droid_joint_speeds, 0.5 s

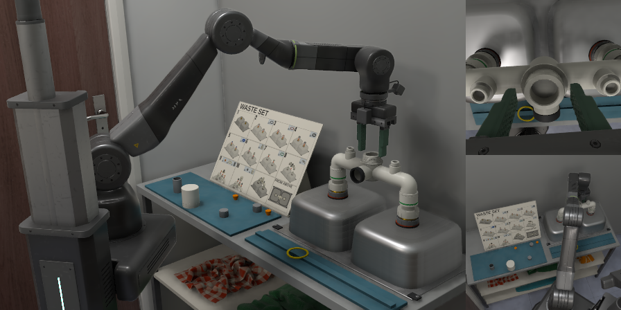R joints 63 55 43 0 83 156, 312 -630 277, 0 0 -100, -63 -78 0, 57. Torso joints 470. Base. Camera -1185 -648 781, 91 24 -33, 24 -97 -5

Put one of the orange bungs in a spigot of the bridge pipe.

[-0.29, -0.32, 0.51, 0.00, -0.19, -0.08, 0.68, 0.000, 0.000, 0.000, 0.000]
